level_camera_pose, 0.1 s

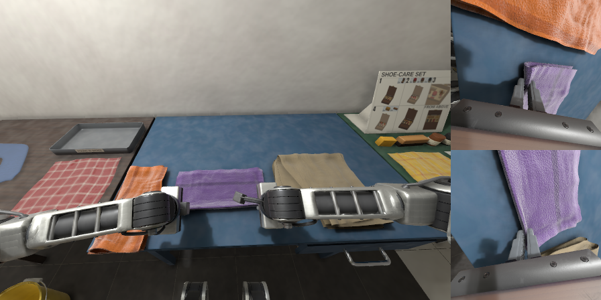R 115 478 221, -2 91 41, -4 -41 91, 7. L -144 478 208, -1 91 41, -4 -41 91, 9. Base. Head 0 45. Camera 1287, 0 71 71, 100 0 0
R529620305498591541496459591007 L464619302499591541496459591009 B500500500 E500500

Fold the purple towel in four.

R529619305498593537496463593030 L464619302499593537496463593030
